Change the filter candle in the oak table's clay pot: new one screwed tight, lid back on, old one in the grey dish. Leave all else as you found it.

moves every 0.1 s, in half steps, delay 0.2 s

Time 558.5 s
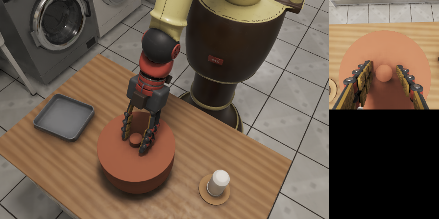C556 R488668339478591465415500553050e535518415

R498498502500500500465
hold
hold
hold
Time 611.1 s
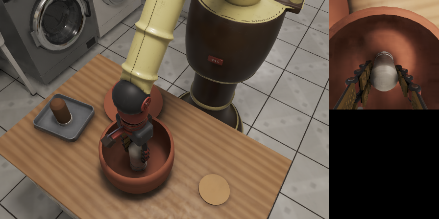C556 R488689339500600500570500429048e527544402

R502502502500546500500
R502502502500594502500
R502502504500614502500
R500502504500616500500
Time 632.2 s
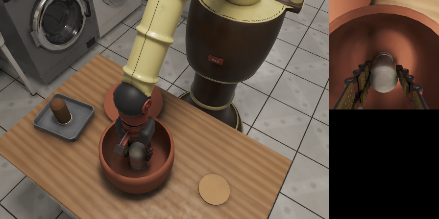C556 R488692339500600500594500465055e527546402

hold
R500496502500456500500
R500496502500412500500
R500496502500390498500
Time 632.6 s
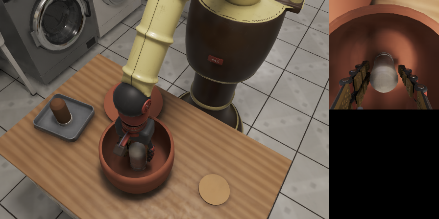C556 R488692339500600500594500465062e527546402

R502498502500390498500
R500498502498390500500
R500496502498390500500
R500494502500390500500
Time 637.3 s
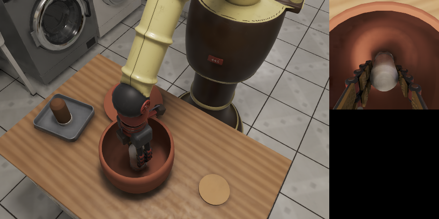C556 R488692339500600500440500580049e527547402

hold
hold
R500498502500506500518
hold
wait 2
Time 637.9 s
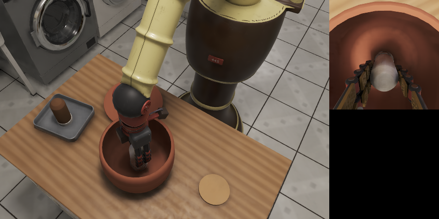C556 R488692339500600501449500586048e527547401

R500496502
hold
R500490502500498500500
R500464502500490500500
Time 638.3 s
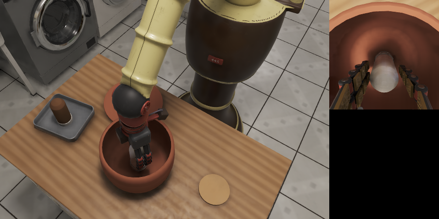C556 R488692339501600501451500587067e527547401

R500432502498480500509
R500402502498470500500
R501392508500466500500
R500402526494472504500
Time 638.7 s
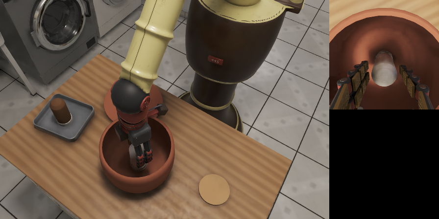C556 R488685339500600500445500583066e528543404

R500424554489482509500
R498456586485490511500
R495482607485494513500
R496500617487496513500
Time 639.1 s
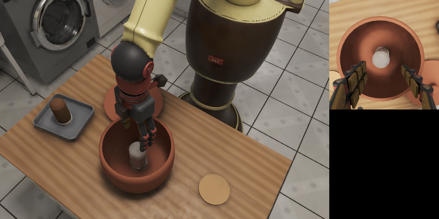C556 R488666344497600495429501571075e533527414

R496504615489498513500
R497512612491502513500
R497520612491504513500
R499532610493508513500
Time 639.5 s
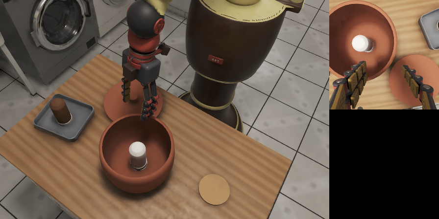C556 R487665364489598485427502568075e537517431

R499542606493510511500e486502527
R499552598495512508500
R496554590497514508500
R497548574496512504500
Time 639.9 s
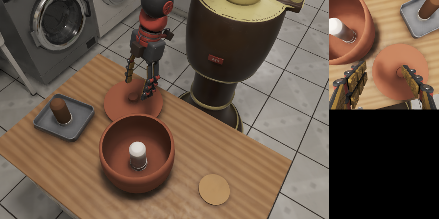C556 R486672390479595478430501572075e537515441

R496534558498508504500
R498518532500506502500
R499504512
hold
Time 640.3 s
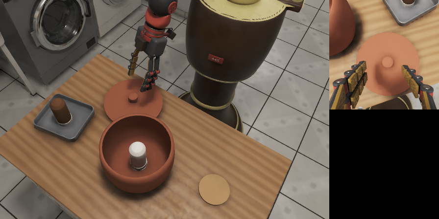C556 R485682404473594477436500577075e531519443

hold
hold
hold
R494520498498498500481
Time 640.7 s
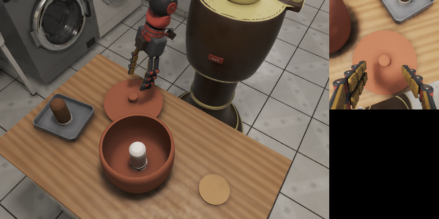C556 R485683406473594478437500578075e531519443

R487544493
R485556489
R483554487
R487548491
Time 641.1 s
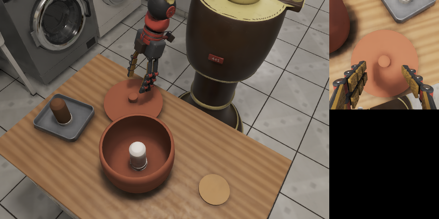C556 R484686405473594477437500577075e527523441

R489542493
R491534493
R492530495
R494516496
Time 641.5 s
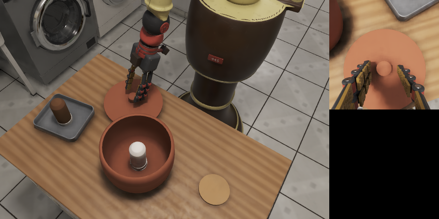C556 R480698402473594477437500577056e521533436

R500504500
hold
R504496502500500502460
R502498500500500502460
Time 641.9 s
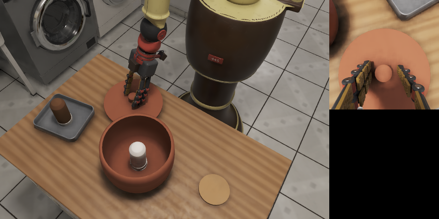C556 R479703401473594477437500577056e518537434

R502498500500500500460
hold
hold
R502496502500500500460
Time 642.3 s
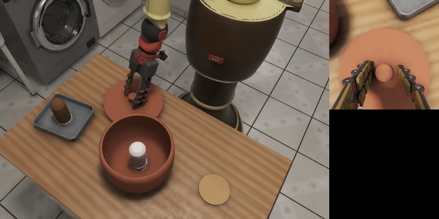C556 R479703401472593477437500577056e518537433

R500496502500500500460
R500498502500500500462
hold
hold
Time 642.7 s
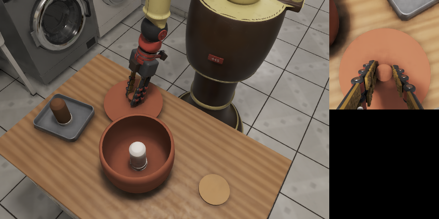C556 R479703401473593477437500577035e518537434

hold
hold
R500468502
R500434502
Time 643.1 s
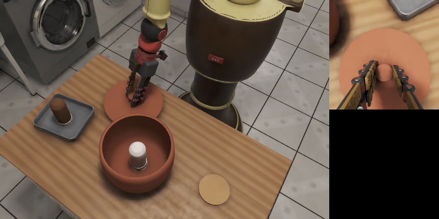C556 R479703401473593477437500577034e518537434

R498400498498500502500
R502382502
R502376500
R500380498
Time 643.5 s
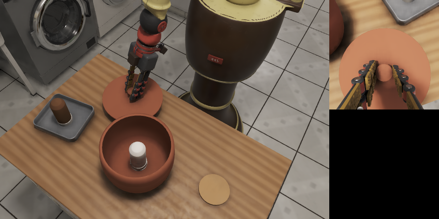C556 R479693401473594478437500577034e523529438

R500406496
R497430492
R499446490498498500500
R497444490498496500500
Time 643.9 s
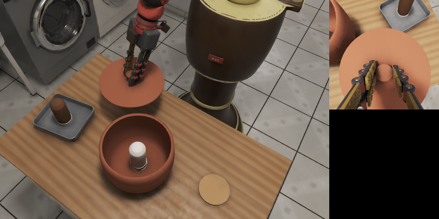C556 R479671401472593478437500577034e535512446

R501452488
R505466480498496502500
R506480474498494502500
R506486470500494502500
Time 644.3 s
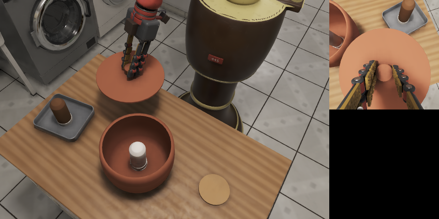C556 R479662399473594477436500577034e539507450

R506486470500494500500
R506484470500494500500
R506482464498492500500
R510486439498488500500
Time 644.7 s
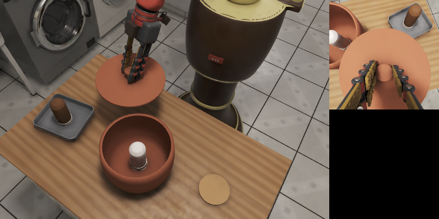C556 R480659393473593476432499574034e540506448

R516492411498484500500
R517494393498482500500
R517492387498482500500
R519490389498484500500
